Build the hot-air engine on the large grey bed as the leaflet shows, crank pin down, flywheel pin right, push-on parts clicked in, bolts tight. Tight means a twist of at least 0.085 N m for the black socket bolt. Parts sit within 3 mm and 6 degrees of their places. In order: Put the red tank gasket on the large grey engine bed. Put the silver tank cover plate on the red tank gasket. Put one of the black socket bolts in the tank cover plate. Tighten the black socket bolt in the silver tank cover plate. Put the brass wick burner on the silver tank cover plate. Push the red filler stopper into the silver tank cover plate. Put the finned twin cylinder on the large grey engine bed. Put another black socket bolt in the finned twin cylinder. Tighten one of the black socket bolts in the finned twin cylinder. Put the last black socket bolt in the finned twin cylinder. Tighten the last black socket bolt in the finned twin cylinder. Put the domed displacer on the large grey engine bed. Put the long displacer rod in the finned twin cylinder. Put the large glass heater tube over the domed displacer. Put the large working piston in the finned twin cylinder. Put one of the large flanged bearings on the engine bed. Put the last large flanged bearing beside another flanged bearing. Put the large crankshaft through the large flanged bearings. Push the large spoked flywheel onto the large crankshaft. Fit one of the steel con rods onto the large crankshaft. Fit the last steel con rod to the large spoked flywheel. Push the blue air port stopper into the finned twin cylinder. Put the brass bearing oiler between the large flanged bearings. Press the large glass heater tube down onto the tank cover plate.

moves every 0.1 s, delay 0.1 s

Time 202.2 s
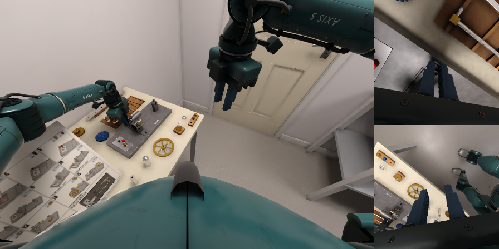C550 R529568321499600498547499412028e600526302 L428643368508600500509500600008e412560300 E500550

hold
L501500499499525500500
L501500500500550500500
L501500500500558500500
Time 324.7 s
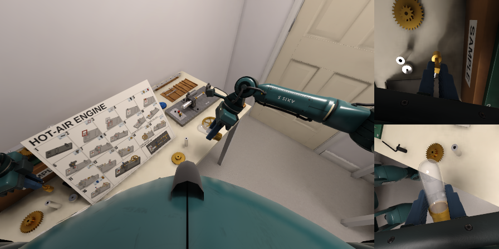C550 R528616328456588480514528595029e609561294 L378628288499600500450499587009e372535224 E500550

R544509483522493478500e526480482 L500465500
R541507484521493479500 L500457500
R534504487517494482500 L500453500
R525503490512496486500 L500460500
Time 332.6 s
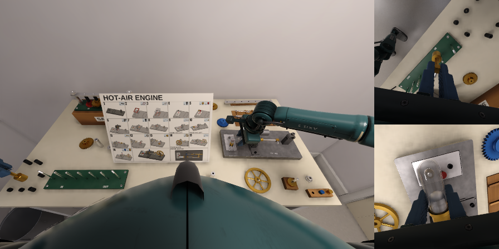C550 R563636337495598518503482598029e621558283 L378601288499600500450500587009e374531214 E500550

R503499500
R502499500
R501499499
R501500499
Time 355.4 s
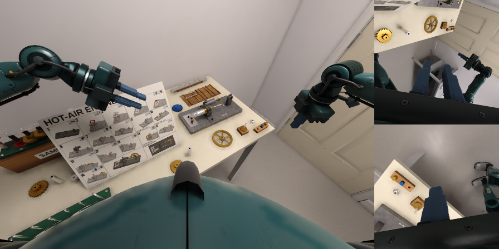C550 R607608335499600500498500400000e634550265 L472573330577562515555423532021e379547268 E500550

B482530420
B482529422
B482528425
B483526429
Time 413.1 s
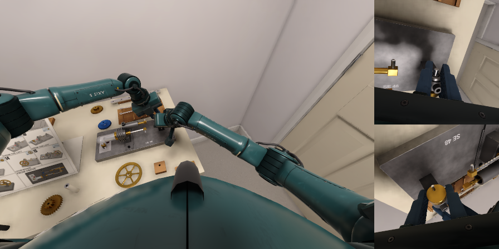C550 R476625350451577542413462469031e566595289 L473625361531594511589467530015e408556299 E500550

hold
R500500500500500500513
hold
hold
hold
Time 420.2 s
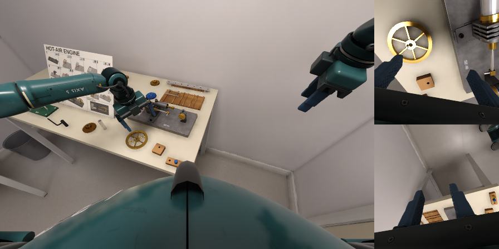C550 R583566321500598517450515415044e634544267 L455621349512599504576488564110e398549293 E500550

L483518483497487507500
L489511486498491505500
L495505492499495502500
L498501497
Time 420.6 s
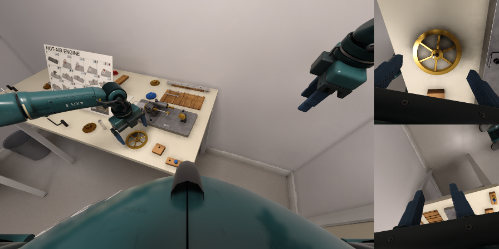C550 R583566321500598517450515415044e634544267 L447629341501600500561499580110e396551291 E500550

hold
hold
hold
hold
L500510504500501500500
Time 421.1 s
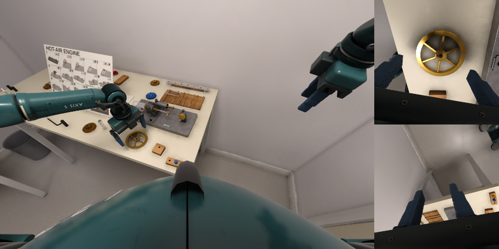C550 R583566321500599517450515415044e634544267 L446630341500600500559500580110e396551290 E500550

L499519507500502500500
L499521505
L500518503
L500515502
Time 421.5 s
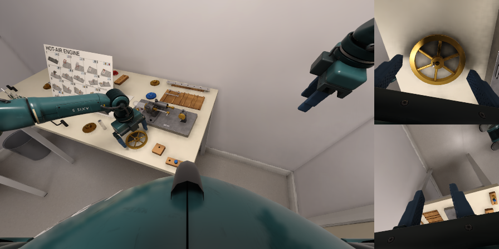C550 R583566321500599517450515415044e634544267 L446637343500600500561500579110e398554292 E500550

L500513500
L500508500
hold
hold
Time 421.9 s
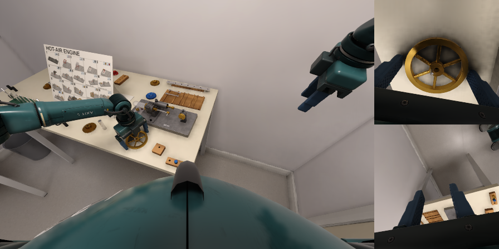C550 R583566321500598517450515415044e634544267 L446642343500600500561500579110e399557292 E500550

hold
L500500500500501500460
L500500500500501500460
L500500500500500500460
L500500500500500500460
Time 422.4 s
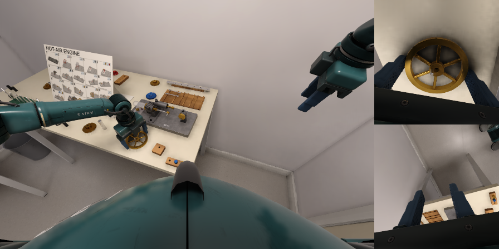C550 R583566321500598517450515415044e634544267 L446642343500600500562500579099e399557292 E500550

L500500500500500500490
L500500500500500500490
L500500500500500500490
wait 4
R490504501502499500540 L500491500
R478509503504498500540 L500483500500499500500
R466513505507497499540 L502478501500497499500e495487499
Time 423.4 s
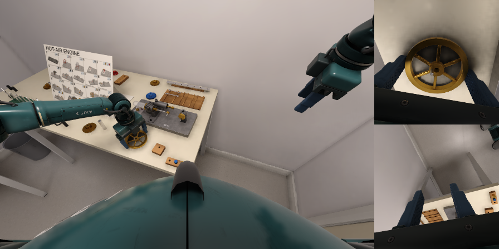C550 R580568322500598519451517414050e633544268 L446639343500600500561500579099e399556292 E500550

R457517507509496498540 L503476500499495497500
R450520507510495498540 L507475499498489492500
R447520507510495499538 L512475499496483488500
R447520507510495499500e473507533 L519473499493478485500
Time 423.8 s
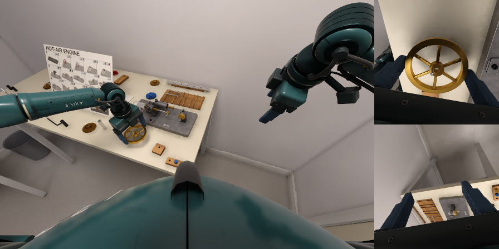C550 R560575325501595532457529415086e626549279 L449629343509600498550497586099e396552291 E500550

R447520507511495498500e468503534 L525471499491474483500
R447520507511495498500 L530473498488473483500
R447520507510495498500 L533476497486474482500
R448520507510496498500e455505529 L536480497484474482500
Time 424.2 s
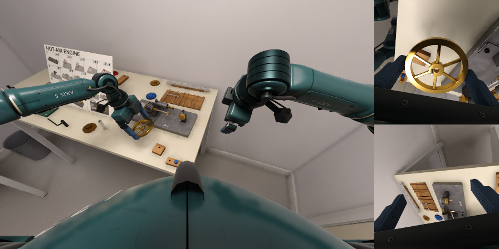C550 R536585328500588547465544417110e611553295 L461617342536593492512503599099e394551289 E500550

R448519507511496498500e454496527 L538483497482475483500
R451517507510496497500e455490524 L538486497480476484500
R456516506509496497500e455495518 L539488497478477484500
R467512505507497498500e467494512 L538490497477479484500
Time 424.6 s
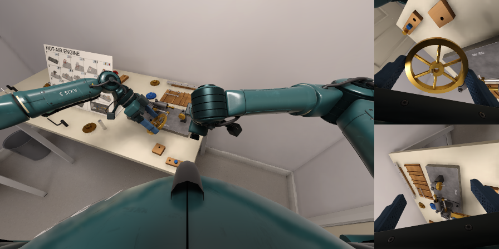C550 R514593331500580560472557423110e590553307 L477610341563577487479533592099e396555290 E500550

R478509503504498499500e477489508 L538492497476481484500
R490504502502499500500 L536494498474483485500
R498501501 L534495498472484485500
L530495498471486485500
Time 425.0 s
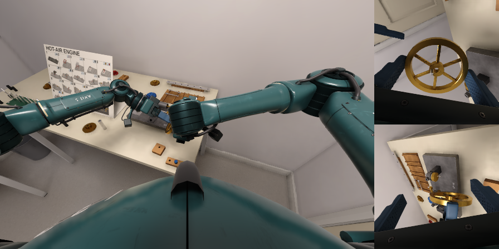C550 R505596332500577564474562426110e579550310 L494607340583553482468571563099e401562292 E500550

L525495498472488486500
L520496498474491487500
L514497499478494489500
L509498499483496492500
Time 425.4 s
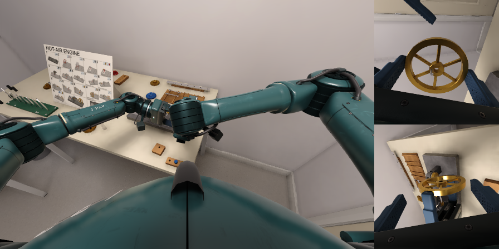C550 R506596332500577564474562426110e579550310 L505606339595526481479595523099e407571292 E500550

L506498500489497495500
L503499499495499497500
hold
L499499500
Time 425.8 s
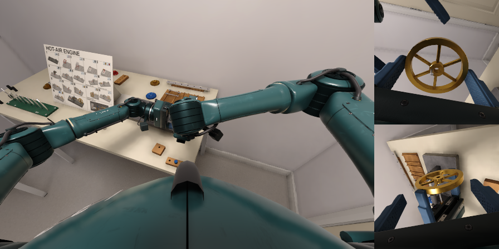C550 R506596332500577564474562426110e579550310 L507605339597516481485599508099e410575292 E500550

L500499500500500500500
R500501501 L500499500
R500509505499500500500
R501517509
R501518510499500500500
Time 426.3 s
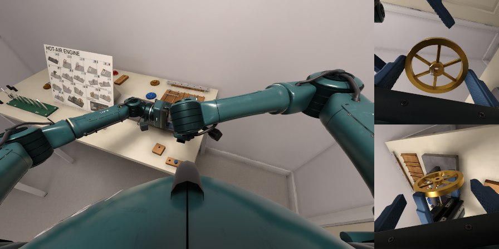C550 R506599333500577563474561425110e579550310 L507605339597517481485598508099e410575292 E500550

R501516509498500501500
R500514510
R500511509500500500500
R500506504
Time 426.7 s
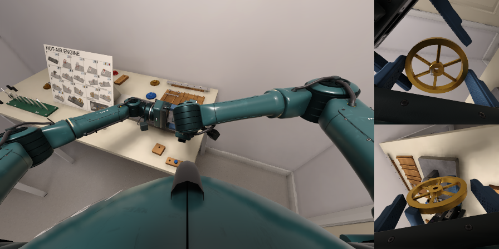C550 R506606338499578562474560424110e580554309 L507605339597517481485598508099e410575292 E500550

R500502501
hold
hold
R500500500500500500460
R500500500500500500460
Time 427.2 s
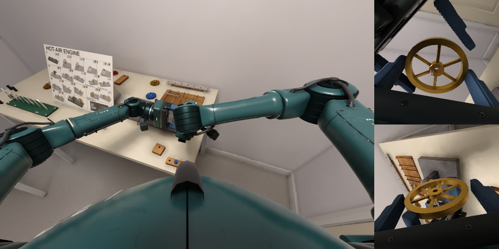C550 R506607338499578562474560424110e580554309 L507605339597517481485598508099e410575292 E500550

R500500499500500500460
R500500499500500500490
R500500499500500500490
R499500499500500500490
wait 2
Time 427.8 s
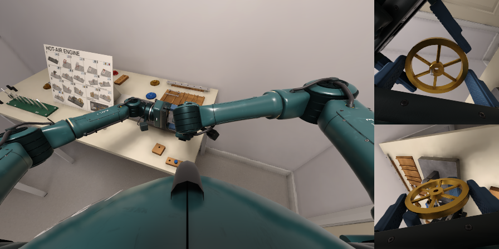C550 R506607338500578562474560425099e580554309 L507605339597517481485598508099e410575292 E500550

hold
hold
L500500501500500500511
hold
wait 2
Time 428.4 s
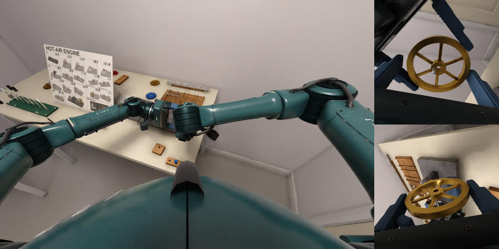C550 R506607338500578562474560424099e580555309 L507605339597517481485598509110e410575292 E500550

L500500499
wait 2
L488498502
L477497504501500500500
R500499500 L471497504506500500500
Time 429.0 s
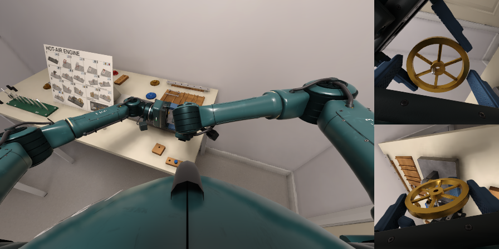C550 R506607338499578562474560424099e580554309 L505605339597517480485598508110e409575291 E500550

R500498500500500501500 L473498500513501500500
R500494502499503505500 L482501495523502501500
R500489504497506510500 L492504490531503502460
R500485508495510516500 L496506489535503502460
